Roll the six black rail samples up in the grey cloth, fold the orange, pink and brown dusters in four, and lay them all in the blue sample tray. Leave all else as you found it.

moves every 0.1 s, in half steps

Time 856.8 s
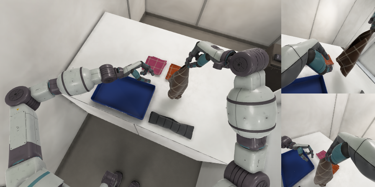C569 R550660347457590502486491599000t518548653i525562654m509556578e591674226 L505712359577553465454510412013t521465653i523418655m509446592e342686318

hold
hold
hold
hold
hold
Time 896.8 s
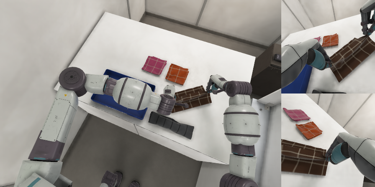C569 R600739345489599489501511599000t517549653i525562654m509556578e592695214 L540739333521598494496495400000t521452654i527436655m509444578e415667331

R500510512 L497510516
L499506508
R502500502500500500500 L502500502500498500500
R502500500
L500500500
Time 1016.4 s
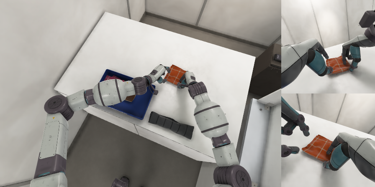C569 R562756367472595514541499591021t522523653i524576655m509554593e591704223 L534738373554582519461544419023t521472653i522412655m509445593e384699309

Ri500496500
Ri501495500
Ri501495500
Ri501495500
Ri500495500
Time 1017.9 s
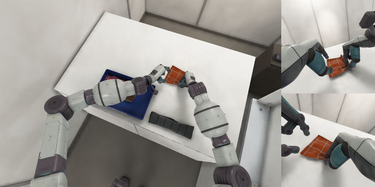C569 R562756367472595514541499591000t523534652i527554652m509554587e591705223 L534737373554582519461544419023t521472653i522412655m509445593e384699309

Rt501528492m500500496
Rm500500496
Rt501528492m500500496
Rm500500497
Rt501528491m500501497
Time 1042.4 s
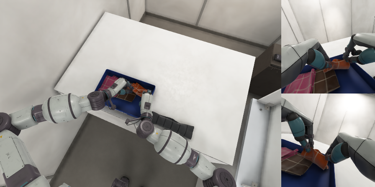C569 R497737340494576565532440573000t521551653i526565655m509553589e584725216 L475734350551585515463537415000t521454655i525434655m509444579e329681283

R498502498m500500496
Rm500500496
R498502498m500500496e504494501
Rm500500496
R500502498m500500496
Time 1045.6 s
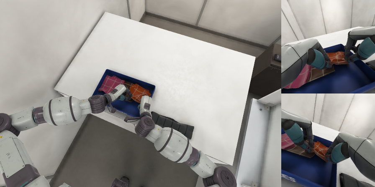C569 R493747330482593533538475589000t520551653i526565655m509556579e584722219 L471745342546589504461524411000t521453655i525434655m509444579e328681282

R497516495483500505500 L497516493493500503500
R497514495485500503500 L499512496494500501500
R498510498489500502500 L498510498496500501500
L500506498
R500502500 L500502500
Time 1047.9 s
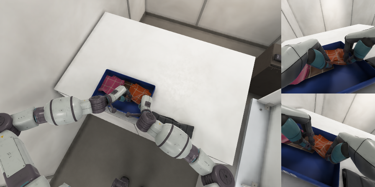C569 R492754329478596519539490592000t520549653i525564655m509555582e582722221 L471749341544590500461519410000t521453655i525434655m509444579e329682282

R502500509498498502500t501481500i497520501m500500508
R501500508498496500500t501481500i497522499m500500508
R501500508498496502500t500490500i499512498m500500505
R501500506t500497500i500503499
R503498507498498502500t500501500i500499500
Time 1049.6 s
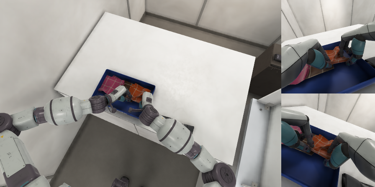C569 R493754333475596511534498594018t521531653i523584655m509554592e582718223 L471749341544590500461519410000t521453655i525434655m509444579e329682282

R500504502489500504500
R500504500489500504500
R499504496
R499504494
R500504490498502500500
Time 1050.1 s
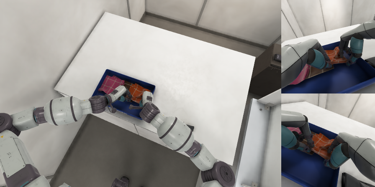C569 R493754332472596505534505594018t521531653i523585655m509554592e581718225 L471749341544590500461519410000t521453655i525434655m509444579e329682282

R500504490
R498504489
R498504489498502500500
R498504489i500499500
R498504489498502502500
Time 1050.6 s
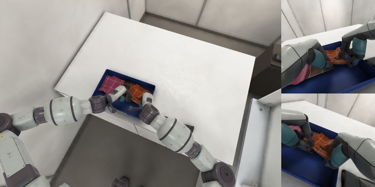C569 R493754330472596505536506593018t521531653i523585655m509554592e582718224 L471749341544590500461519410000t521453655i525434655m509444579e329682282

R498504489
R498504489498502500500e504498499
R498504491 Le500494502
R497504493
hold
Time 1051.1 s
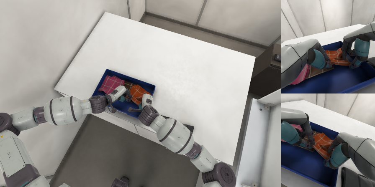C569 R492754328472596505537506593017t521531653i523584655m509554592e582718223 L471748341544590500461519410000t521453655i525434655m509444579e329681282

hold
hold
R498500498502500500500 L500498500
R498494498506502499500 L500496500
R498488498513502496500 L502494502502500498500
R500482498517502495500 L502492502504500499500
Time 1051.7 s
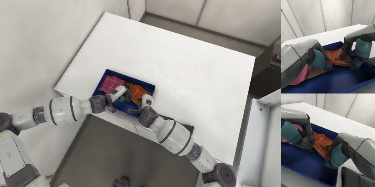C569 R492753328473596509538502593017t521531653i523584655m509554592e583719223 L471748341544590501461520410000t521453655i525434655m509444579e329681282

R498480498517502495500 L502490502504500499500
R500478500517502495500 L501486504505500497500
R500480502520500493500 L503486507505500497500
R501484504520500493500e507500493 L502486509507500497500
R501488504518500493500e505500495 L504484511507500497500
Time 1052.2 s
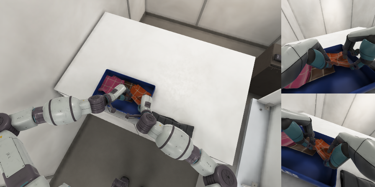C569 R492748329478594525538485591017t521531653i523584655m509554592e584720220 L472744342546589505462525411000t521453655i525434655m509444579e328681282

R501488506517502495500e503502494 L504482513507500497500
R501488508517502495500 L506482513507500497500
R502488509517500495500 L506482513509500498500
R503488507518500493500 L506482513509500496500
R503490507518500493500 L506482513509500496500
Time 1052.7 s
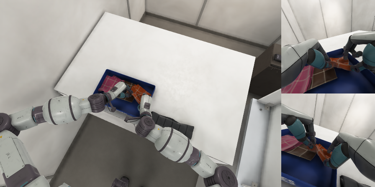C569 R493745331483591537537471588017t521531653i523584655m509554592e585721219 L473740346548587510462531413000t521453655i525434655m509444579e328681282

R501490506518500493500 L504482513507500497500
R502490509515500495500 L504482513507500497500
R501490506513500496500 L504484511507500497500
R501494504511502498500 L505490507
L503494505502500498500
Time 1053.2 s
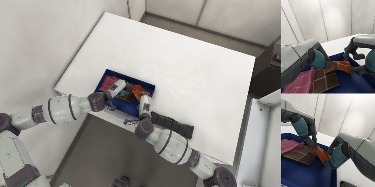C569 R493742333488586550536457583017t521531653i523584655m509554592e584723217 L474736349550585515463537415000t521453655i525434655m509444579e329681282

R502500502502500498500
Re504492503
R500500500
hold
hold
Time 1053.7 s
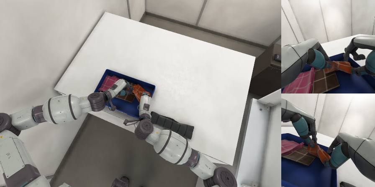C569 R494742333488586550536456583017t521531653i523584655m509554592e584722217 L474735349551585515463537415000t521453655i525434655m509444579e329682282

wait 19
R502494500 L500498502
R502488502 L500496502
R503482505498500502500 L501492504
R503478505 L503490507502500500500
R505474505498500502500 L504488509
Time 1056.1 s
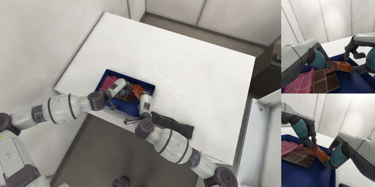C569 R494739334488586550536457583017t521531653i523584655m509554592e585721218 L475734350551585516463538415000t521453655i525434655m509444579e329681283

R503474505498500502500e506482511 L504488509
R503474507498500502500e506480513 L504486509500500498500
R505476507e504480511 L504484509502500498500
R504476509498500500500 L504482511
R506478509498500500500 L504480513
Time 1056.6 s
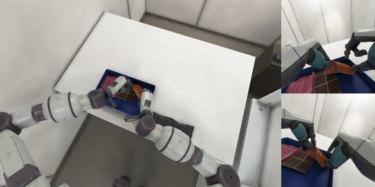C569 R495732336487587548536459584017t521531653i523584655m509554592e586717221 L476730352551584517463539416000t521453655i525434655m509444579e330681283

R506478511498500502500 L506480513
R508480514498500502500 L506480513
R508480514 L508480514
R506482513498500500500 L505480515502500498500
R506482513 L505478515e505490507
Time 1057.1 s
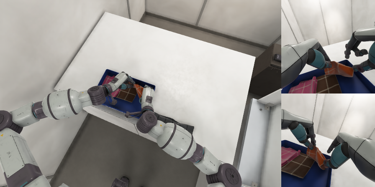C569 R497728338486587547537461584017t521531653i523584655m509554592e586714223 L477726356551584517463539416000t521453655i525434655m509444579e331680285

R506480513498500502500 L503480515
R506480511 L505478515
R506480511 L506482513
R504486511 L504482513
R502490509498500500500e503486507 L502488509
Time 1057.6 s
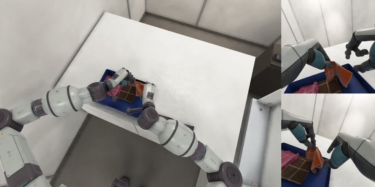C569 R498723342486588546537462585017t521531653i523584655m509554592e586711225 L479720360552584518463540416000t521453655i525434655m509444579e333678287

R501494504 L501494504
hold
hold
hold
hold
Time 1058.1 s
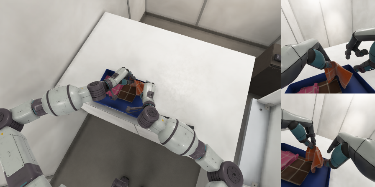C569 R499722342486588545537463585017t521531653i523584655m509554592e586709226 L479720360552584518464540416000t521453655i525434655m509444579e333678287

hold
hold
hold
hold
hold
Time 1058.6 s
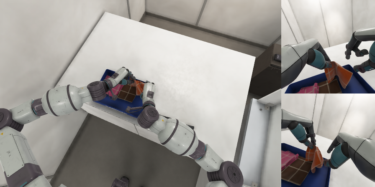C569 R499722342486588545537463585017t521531653i523584655m509554592e586709226 L479720360552584518464540416000t521453655i525434655m509444579e333678287

hold
hold
hold
R498500498501502504500t500498500i500502500
R496502497502504509500
R493502495501506514500
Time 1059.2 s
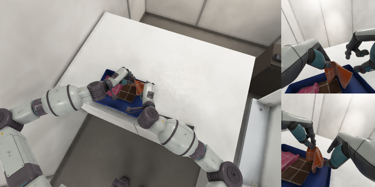C569 R498722342484588546539463584019t521530653i523585655m509554592e586711225 L479720360552584518464540416000t521453655i525434655m509444579e333678287

R491502494503508517500
R491502492503510519500
R491502492503510519500
R489502492503510519500e489524492
R489504494503510519500e489524494
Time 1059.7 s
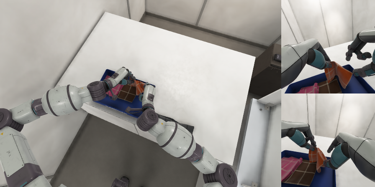C569 R495722340474583549551469580020t521530653i523586655m509554592e583718223 L479720360552584518464540416000t521453655i525434655m509444579e333678287

R489508496503508517500
R490512500502506513500
R493512505501504506500
R497514508
R497514508
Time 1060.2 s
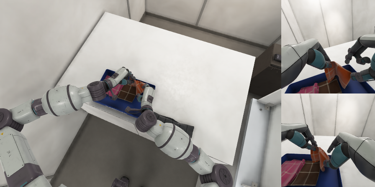C569 R493725341469580552558473577020t521530653i523586655m509554592e580723222 L479719360552584518464540416000t521453655i525434655m509444579e333678287

R497514508
R497514508
R499516508
R499514506
R499508504
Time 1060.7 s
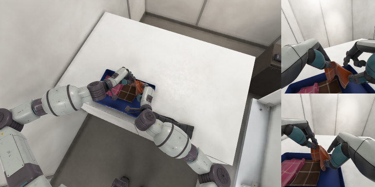C569 R492728343469580552557473577020t521530653i523586655m509554592e579724222 L479720360552584518464540416000t521453655i525434655m509444579e333678287

R500502502
hold
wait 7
R500502502t500503500i500498500
R497502504t500506500i500495500e502494502
hold
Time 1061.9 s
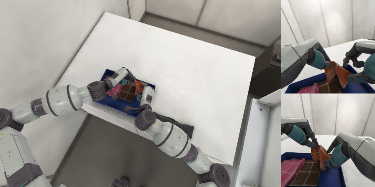C569 R492729343469580552557472577017t521532653i523584655m509554592e579724222 L479720360552584518464540416000t521453655i525434655m509444579e333678287

R497500504t500505500i500495500
R495502505t500504500i501495500
R495500505t500504500i501495500
R497500504t500504500i501495500
R497500504t500505500i500495500
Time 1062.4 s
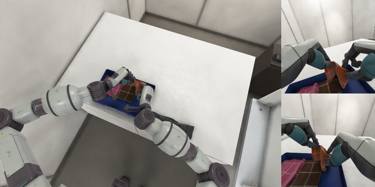C569 R491729344469580552557472577005t521539653i524576655m509554592e578724223 L479720360552584518464540416000t521453655i525434655m509444579e333678287

R498500502t500505500i500495500
Rt500505500i500495500
Rt500505500i501495500
Rt500505500i501495500
Rt500505500i501495500
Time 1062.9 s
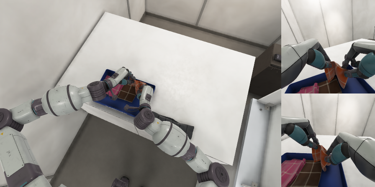C569 R491729344469580552557472577000t522546654i525569656m509554592e578724223 L479720360552584518464540416000t521453655i525434655m509444579e333678287

Rt500506500i501494500
Rt500507500i501493499
Rt500508499i501492498
Rt500509498
Rt501514495i502487496m500500498
Rt502519494i503482494m500499496
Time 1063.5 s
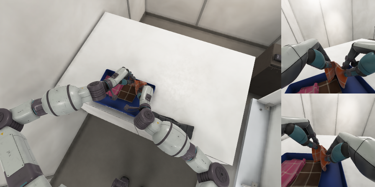C569 R491729344469580552557472577000t521547655i525568656m509554592e578724223 L479720360552584518464540416000t521453655i525434655m509444579e333678287

Rt501520493i503481493
Rm500500496
Rt501521493m500500496
Ri503481493m500500496
Rm500500496
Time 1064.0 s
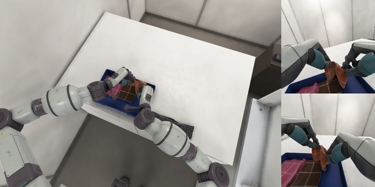C569 R491729344469580552557472577000t521548655i525568656m509554586e578724223 L479720360552584518464540416000t521453655i525434655m509444579e333678287

Rm500500496
Rm500500496
Rm500500497
Rm500501497
hold
Rm500502498
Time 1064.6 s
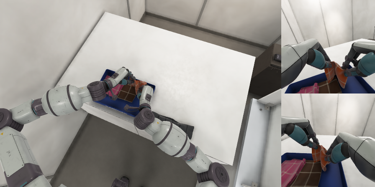C569 R491729344469580552557472577000t521548655i525568656m509555579e578724223 L479720360552584518464540416000t521453655i525434655m509444579e333678287

hold
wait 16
R504496503 L500498502
R507490505498498498500 L500496502
R511484508497496493500 L502492502
R514480511496494491500 L502492502
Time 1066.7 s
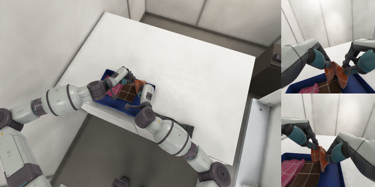C569 R493727345470581550555472578000t521548655i525568656m509556578e578722224 L479719360552584518464540416000t521453655i525434655m509444579e333678287

R516478511496494491500 L502490502500500498500
R516478511496496491500 L500490502
R514478511496496491500e511464516 L502490502
R514478511496494491500 L502490502
R516478511496494491500 L502492502500502500500
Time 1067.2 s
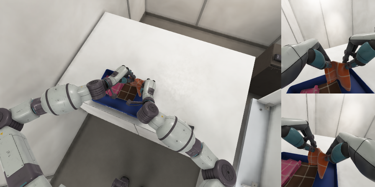C569 R497722348475585545549471582000t521548655i525568656m509556578e581714227 L479716361553583518464541416000t521453655i525434655m509444579e333677287

R516478511494496491500 L501490504
R514476513496496491500 L503490505
R514478515496496489500 L503488507498500498500
R515478517496496489500 L506486509
R517474519496496489500 L508482514498500500500
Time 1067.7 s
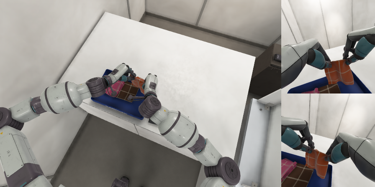C569 R500717351480589541544470585000t521548655i525568656m509556578e583706231 L480713363554583517464540416000t521453655i525434655m509444579e334677288

R516472521496496489500 L511482516496502499500
R516474523496496489500e500460520 L511482518
R514476525496498489500e498462520 L512484523498500500500
R515480529498498491500e494468519 L511484527498500502500
R516484534499498494500e493476515 L514490533
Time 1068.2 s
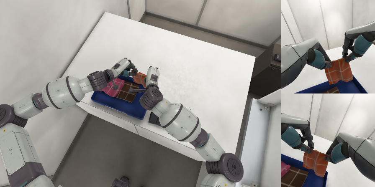C569 R505710358488592538539469587000t521548655i525568656m509556578e582698236 L483709368553583514463538415000t521454655i525434655m509444579e338676292

R519492540499498496500e491482515 L517494538498500500500
R521498542e489486514 L519498542
R520502544500500498500 L518502544
R519506542 L516504544
R517508540 L517508542e527500519
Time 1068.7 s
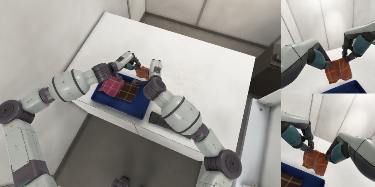C569 R510710369490592537538469587000t521548655i525568656m509556578e580694239 L488709379554583513463537415000t521454655i525434655m509444579e345677297

R516516535 L514516535
R513524529 L513524529
R509532520 L507532520
R506534511 L504532513
R503530507e498510498 L501528506
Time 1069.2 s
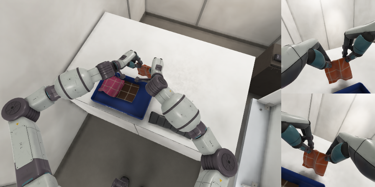C569 R512717374490592537538469587000t521548655i525568656m509556578e577697240 L491716385554583513463537415000t521454655i525434655m509444579e350679300

R504522503 L501520504
R502510502 L500510502
hold
hold
hold
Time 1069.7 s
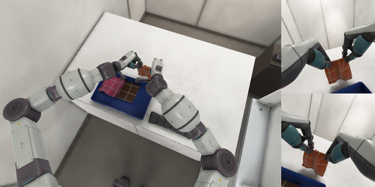C569 R513719375490592537538469587000t521548655i525568656m509556578e577698240 L491718385554583513463538415000t521454655i525434655m509444579e351680300

hold
hold
hold
hold
hold
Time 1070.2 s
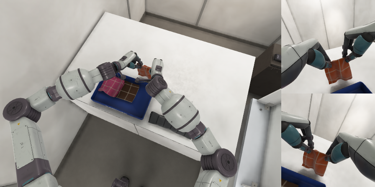C569 R513719375490592537538469587000t521548655i525568656m509556578e577698240 L491718385554583513463538415000t521454655i525434655m509444579e351680300

L500502500
R500502498 L498502500
L498504500
R500504498 L496502501
R502504498 L496504501
